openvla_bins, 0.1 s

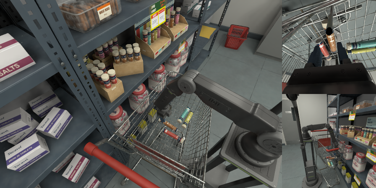R 170 165 992, 17 69 70, 65 -61 45, 44. Camera 1505, -5 -63 -78

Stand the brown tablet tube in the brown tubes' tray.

128 128 128 127 127 126 118
